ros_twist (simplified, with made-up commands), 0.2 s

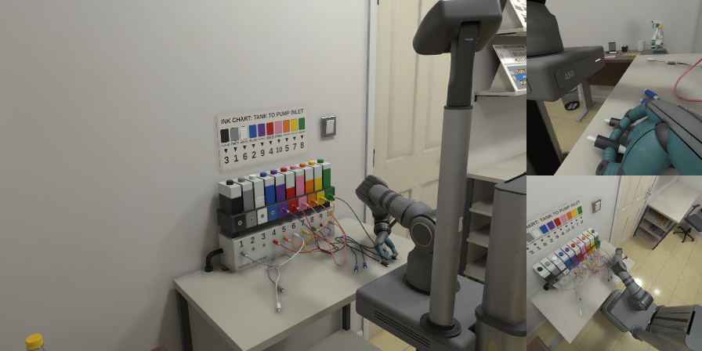R 304 -164 8, -75 6 -66, 8 100 0, 2, tips 15 28 90, 17 48 91, 5 37 53. Base. Camera -467 935 696, 79 -56 -26, -59 -81 -5

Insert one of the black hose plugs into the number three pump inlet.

twist: {linear: {x: 0.031, y: -0.089, z: 0.122}, angular: {x: 0.01, y: 0.01, z: -0.73}}
gripper: {position: 0.000}
thumb: {thumb_x: 0.000, thumb_y: 0.005, thumb_z: -0.003}
index: {index_x: -0.001, index_y: -0.005, index_z: -0.003}
middle: {middle_x: 0.000, middle_y: 0.000, middle_z: 0.000}
cmd_vel: {linear: {x: 0.000, y: 0.000}, angular: {z: 0.00}}
